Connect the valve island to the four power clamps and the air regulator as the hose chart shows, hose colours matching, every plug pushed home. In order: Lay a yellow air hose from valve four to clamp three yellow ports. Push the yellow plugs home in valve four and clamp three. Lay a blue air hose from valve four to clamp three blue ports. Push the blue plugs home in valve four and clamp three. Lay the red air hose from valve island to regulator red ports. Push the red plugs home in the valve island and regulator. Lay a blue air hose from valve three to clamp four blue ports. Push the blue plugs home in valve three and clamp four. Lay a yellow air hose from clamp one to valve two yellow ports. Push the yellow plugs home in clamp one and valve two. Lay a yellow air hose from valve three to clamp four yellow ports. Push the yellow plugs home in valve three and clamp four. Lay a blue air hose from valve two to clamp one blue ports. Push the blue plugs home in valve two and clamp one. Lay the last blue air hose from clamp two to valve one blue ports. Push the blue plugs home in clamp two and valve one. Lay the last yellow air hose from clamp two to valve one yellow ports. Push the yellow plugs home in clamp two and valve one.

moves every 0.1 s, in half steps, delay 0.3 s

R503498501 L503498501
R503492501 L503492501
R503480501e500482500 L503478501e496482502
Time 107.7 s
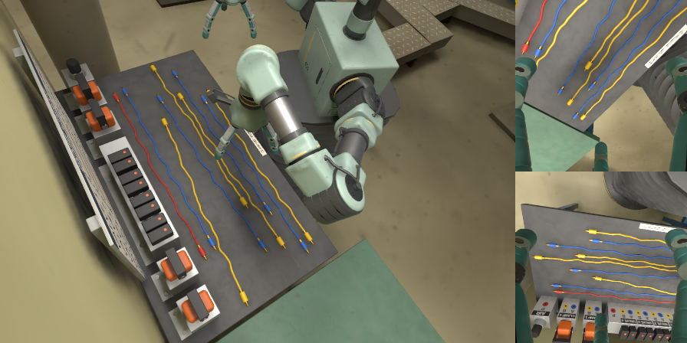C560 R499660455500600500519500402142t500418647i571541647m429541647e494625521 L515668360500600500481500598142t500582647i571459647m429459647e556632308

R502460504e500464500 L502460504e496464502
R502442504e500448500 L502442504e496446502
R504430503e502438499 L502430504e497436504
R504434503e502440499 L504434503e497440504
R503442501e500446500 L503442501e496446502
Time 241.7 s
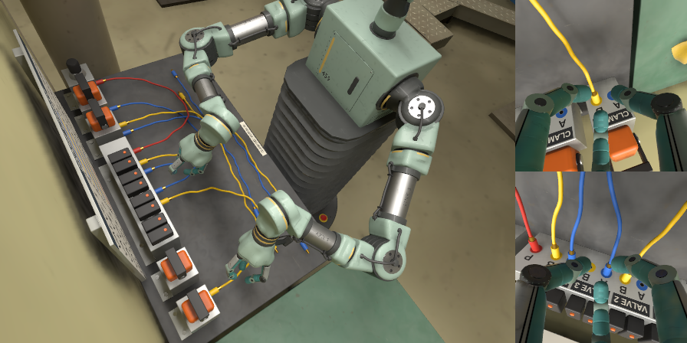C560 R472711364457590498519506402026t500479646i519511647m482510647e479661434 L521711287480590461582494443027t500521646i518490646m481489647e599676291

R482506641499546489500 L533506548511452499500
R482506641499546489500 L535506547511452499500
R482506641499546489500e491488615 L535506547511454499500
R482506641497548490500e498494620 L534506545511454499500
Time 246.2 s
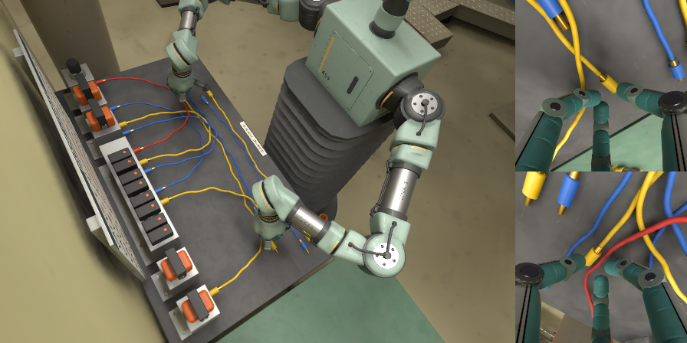C560 R462728443490597521426507433017t500472646i509505648m491505647e480658499 L541728313515597482591493540014t500528646i508496647m493496647e594669290

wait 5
R498500514500498496500
R491502527499496489500 L503498501500498500500
R486504539499496485500
R483506542499494485500 L503500501500496500500
R482506545499494485500
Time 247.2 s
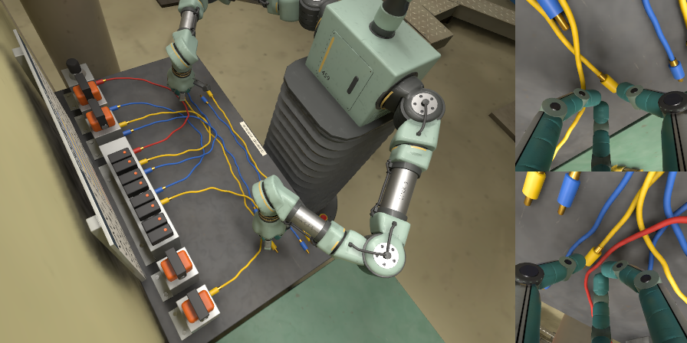C560 R462728443490597521426507433014t500472646i507505647m492504647e481658499 L541728313515597482591493541014t500528646i508496647m493496647e594669290

R484506544499494485500 L503500501500496500500
R484506544498494483500 L503500501
R484506544498494483500 L503500501500496500500
R485510541499494485500 L503502501
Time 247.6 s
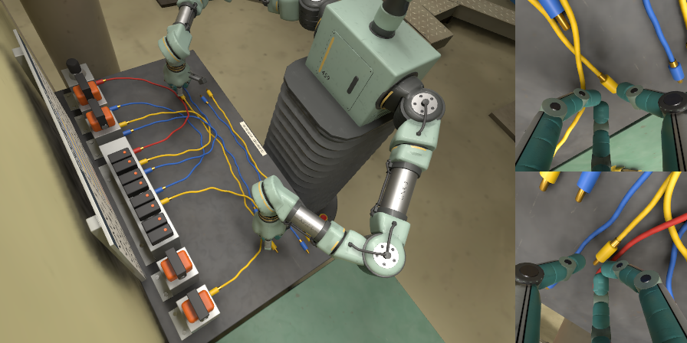C560 R459730451499598520429514430014t500472646i507505647m492504647e483658505 L541728313516597483590493542014t500528646i508496647m493496647e594669290

R487512536499496485500
R490518525498498487500 L503504501
R494522514497498490500 L502504499
R497520504 L502506499
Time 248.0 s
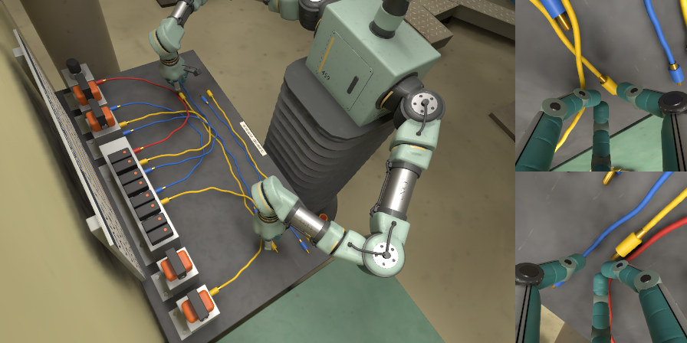C560 R457731457507598520433519428014t500472646i507505647m492504647e484658507 L541729313516597483590493544014t500528646i508496647m493496647e594669290

R496514497 L502506499
R494506492 L503506501
R492502488498500501500 L504506500
R490498480496500502500 L504506500
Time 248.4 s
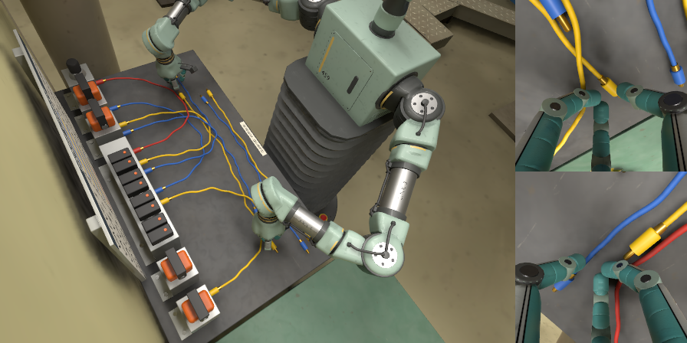C560 R455735460513597519435522427014t500472646i507505647m492504647e485660507 L541730313516597483590493544014t500528646i508496647m493496647e594669290

R489498474496502505500i500500499 L503506501
R494498471496502513500i500501499m501500500 L502506499
R503496471496502522500 L502504499
R516496474498502528500m502500499 L502504499
